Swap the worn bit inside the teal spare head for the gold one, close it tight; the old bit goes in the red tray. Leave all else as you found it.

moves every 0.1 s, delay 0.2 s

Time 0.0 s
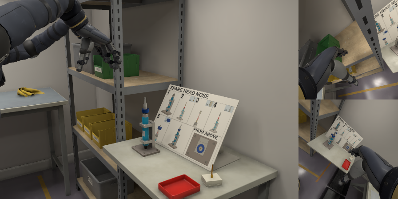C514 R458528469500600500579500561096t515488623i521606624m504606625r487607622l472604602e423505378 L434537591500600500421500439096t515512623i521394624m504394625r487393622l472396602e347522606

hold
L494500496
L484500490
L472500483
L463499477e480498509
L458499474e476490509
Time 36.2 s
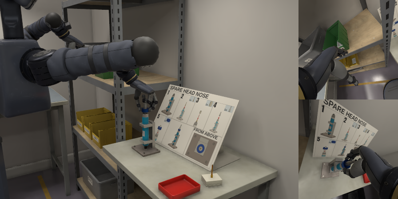C514 R495583540500600499599500516026t515526624i523568625m506567625r490540561l479540555e496517464 L410537596500600500429500430096t515512623i521394624m504394625r487393622l472396602e337504637

R499500501501452500500t501514497m500494499r500501498l500501498
R499500501500456500500t501515496i499491498m500493498r500501498
R499500501500459500500l500501499e491503483
R499500500501461501500r499501499l500501499
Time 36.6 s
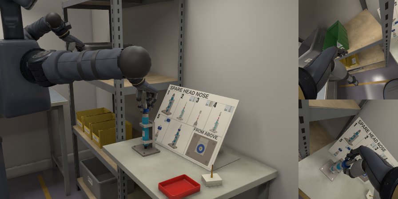C514 R495583540500600499561501579026t515527624i524568626m506567625r490541558l479541552e490522442 L410537596500600500429500430096t515512623i521394624m504394625r487393622l472396602e337504637

R499500500501462501500i499492498
R499500500501463500500
R499500500500463500500r500502499
R499500501500460500500t502513497i499493498m500495498e509508514
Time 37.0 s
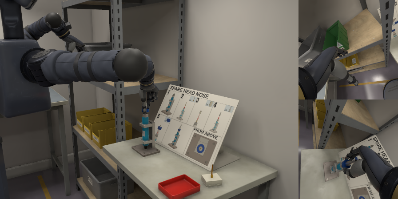C514 R495583540499600500508501600026t515527624i524568625m506567625r490541557l478542551e487523437 L410537596500600500429500429096t515512623i521394624m504394625r487393622l472396602e337504637

R499500501500455500500t501511498i499494499
R498500500500451501500
R498500500500447501500t501513497i500493499
R499500500501445500500t501512497i500494498
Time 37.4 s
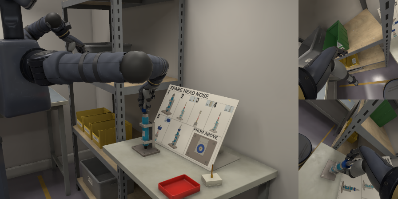C514 R496583540500600499449501586026t515526625i523568626m506567625r490543556l478542551e491526444 L410537596500600500429500429096t515512623i521394624m504394625r487393622l472396602e337504637

R499500500501444500500t502514496i500494498
R499500499500443500500t502515496i499493498m500495498
R499500499499443500500t502516496m500494498e507496551
R499500500499444500500
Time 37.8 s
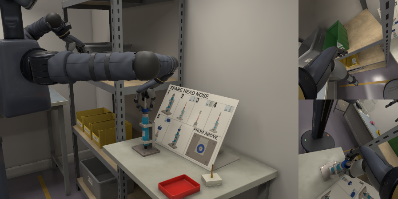C514 R495583540499600501402499522026t515526624i524567625m506566625r490543556l478542551e497527462 L410537596500600500429500429096t515512623i521394624m504394625r487393622l472396602e337504637

R499500499499444499500e501494542
R499500499500443499500e498486535
R500500499500443499500e496476531
R500500499500449499500e495476522
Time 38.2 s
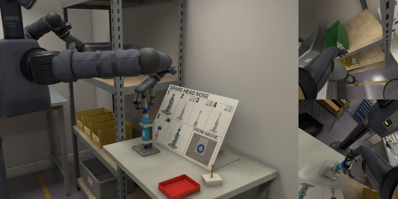C514 R495583540499600500418499442026t516526625i524567625m506566625r490543556l478542551e498526481 L410537596500600500429500429096t515512623i521394624m504394625r487393622l472396602e337503637

R500500499499469499500
R501500499499489499500
Rt498516496i499492498m500496499
hold
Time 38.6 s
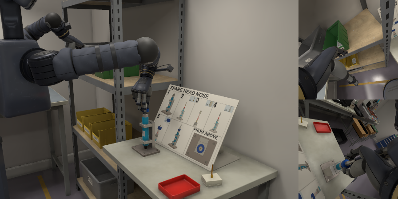C514 R495583540499600499464499407026t517526625i524567625m506566625r490543556l478542551e496518490 L410537596500600500429500430096t515512623i521394624m504394625r487393622l472396602e337504637

Rt499509498i499495499m500497499
R500500499500503499500t501503500i500499500m500499500
R500499499500509500500t502499500i500501500m500500499
R500499499500526500500t502498500i500502500m500502500
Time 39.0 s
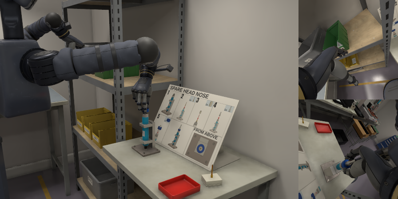C514 R495583540500600499464499407026t515526625i524567625m506567625r490543556l478542551e496518491 L410537596500600500429500430096t515512623i521394624m504394625r487393622l472396602e337504637

R500500499500542500500t502497500i500504500m500503500e502504484
R501500499500549500500t501497500i500505500m500504500
R501500500500551500500t500495500i500505500m500506500r500500503l500499501
R500500500500552500500t499496500r500499504l501498505e501504466
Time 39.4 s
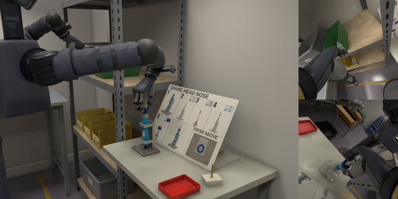C514 R495583540500600499428499431033t517522625i524571626m506569625r490543556l478542551e497519487 L410537596500600500429500430096t515512623i521394624m504394625r487393622l472396602e337504637

R500499500500552500500t499498500r500498507l500498504
R500499500500551499500r500499504l501498504e496499456
R499500499501551499500r500500503l501498503
R500499499501552500500r500500502
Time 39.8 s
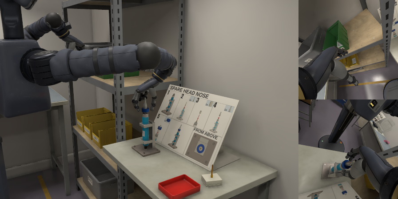C514 R495583540499600499400499500041t516518625i524575626m506574625r490541562l478540555e498521474 L410537596500600500429500430096t515512623i521394624m504394625r487393622l472396602e337504637

R500499499501552500500r500500502l500500502e488502454
R500499500500551500500
R499499501501550500500r500499501
R499499501501546499500r500499501l500501501
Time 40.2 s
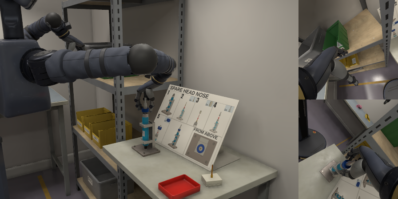C514 R495583540500600499428501569041t516518625i524575626m506574625r490541564l479538558e494521454 L410537596500600500429500430096t515512623i521394624m504394625r487393622l472396602e337504637

R499500500501542499500e487499474
R499499500501539500500r500499501
R499499501500537500500
R499500501500537500500e497505493
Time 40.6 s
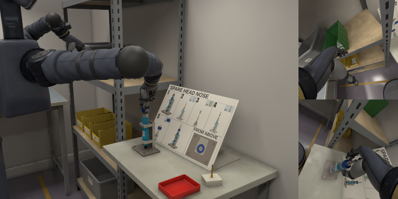C514 R495583540500600499486500599041t516518625i524575626m506574625r490541565l478539559e489522441 L410537596500600500429500430096t515512623i521394624m504394625r487393622l472396602e337504637

R500500500500538500500
R501500500500539500500
R500499501500540499500
R500500501499544499500
